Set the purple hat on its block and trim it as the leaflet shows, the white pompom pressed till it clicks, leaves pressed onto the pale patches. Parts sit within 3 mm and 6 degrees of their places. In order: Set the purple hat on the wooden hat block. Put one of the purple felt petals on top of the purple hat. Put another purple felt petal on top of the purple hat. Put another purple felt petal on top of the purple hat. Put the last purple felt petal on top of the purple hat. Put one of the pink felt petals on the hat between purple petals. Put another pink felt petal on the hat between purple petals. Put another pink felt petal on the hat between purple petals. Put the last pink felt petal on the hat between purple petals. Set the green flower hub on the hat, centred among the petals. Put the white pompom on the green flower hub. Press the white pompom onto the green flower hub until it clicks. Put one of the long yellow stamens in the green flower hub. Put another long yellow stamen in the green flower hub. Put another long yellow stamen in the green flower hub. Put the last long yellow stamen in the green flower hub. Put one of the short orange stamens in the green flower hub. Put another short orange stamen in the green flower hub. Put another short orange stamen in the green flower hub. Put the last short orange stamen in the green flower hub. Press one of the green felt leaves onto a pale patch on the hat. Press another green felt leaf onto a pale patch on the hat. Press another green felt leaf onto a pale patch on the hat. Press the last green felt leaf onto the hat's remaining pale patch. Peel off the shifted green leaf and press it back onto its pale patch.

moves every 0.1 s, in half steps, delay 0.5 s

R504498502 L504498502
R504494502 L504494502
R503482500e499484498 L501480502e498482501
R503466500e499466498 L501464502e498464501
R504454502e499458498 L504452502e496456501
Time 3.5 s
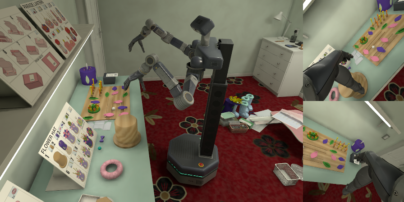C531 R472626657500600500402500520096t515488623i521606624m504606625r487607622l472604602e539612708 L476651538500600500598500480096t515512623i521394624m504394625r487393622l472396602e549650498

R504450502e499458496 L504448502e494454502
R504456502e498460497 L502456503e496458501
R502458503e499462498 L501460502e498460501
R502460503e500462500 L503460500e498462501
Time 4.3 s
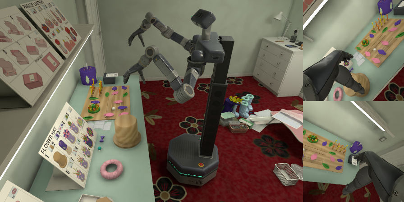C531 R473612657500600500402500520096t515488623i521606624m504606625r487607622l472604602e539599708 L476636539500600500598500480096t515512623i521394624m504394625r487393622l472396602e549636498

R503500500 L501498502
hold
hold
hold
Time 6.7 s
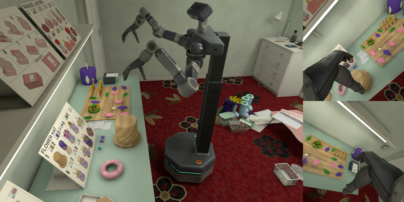C531 R456606648500600500400500506096t515488623i521606624m504606625r487607622l472604602e511599705 L476630531500600500600500495096t515512623i521394624m504394625r487393622l472396602e554629502

B541476562
B535479553
B528483543
B520488530
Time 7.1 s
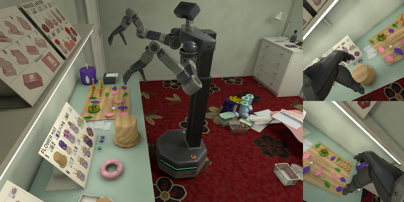C531 R433606629500600500401500483096t515488623i521606624m504606625r487607622l472604602e474599696 L478630519500600500599500517096t515512623i521394624m504394625r487393622l472396602e562629508

B511493517
hold
hold
hold
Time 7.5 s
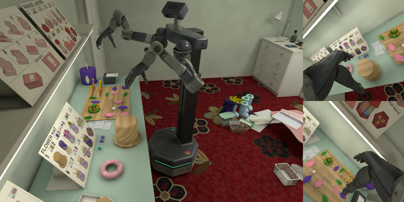C531 R419606613501600500405501468096t515488623i521606624m504606625r487607622l472604602e453599687 L481630512500600500595500532096t515512623i521394624m504394625r487393622l472396602e565629513

hold
hold
hold
Ri499500500m500495500r500499500
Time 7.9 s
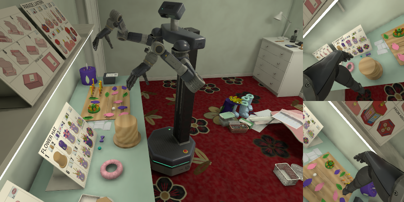C531 R417605608500600500407500464096t515488623i521606624m504606625r487607622l472604602e443598682 L483630509500600500593500536096t515512623i521394624m504394625r487393622l472396602e567629515

Ri497500500m500471496r500482501l500495503
R505496504i495500500m501446477r501452490l503467506
Ri495500500m502447460r502438461l507440489
Rm502469455r502456449l507443460
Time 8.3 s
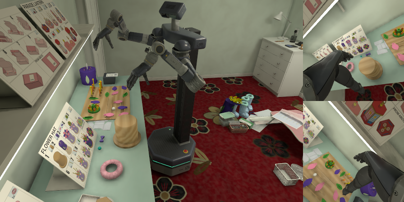C531 R416606608500600500407500464096t515488623i521606624m504606625r487607622l472604602e444599682 L483630509500600500593500536096t515512623i521394624m504394625r487393622l472396602e566629515

Rm501490471r501482461l502470455
Rr501498481l500494469
Rl501501489 L502498503
Rr500500495l501501496
